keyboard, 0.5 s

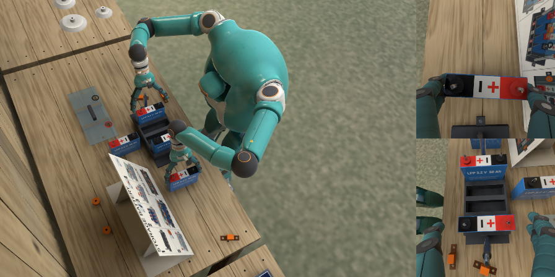R -104 1349 1008, 23 89 -40, -87 0 -49, 126, tips 0 -81 142, 12 80 143, -12 80 143. L 57 1407 695, 16 92 -35, -90 -1 -44, 125, tips 0 74 145, 12 -68 146, -12 -69 146. Base. Camera 1493, 10 84 53, 99 -11 0

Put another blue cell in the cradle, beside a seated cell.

R> a1 s1 L> x14
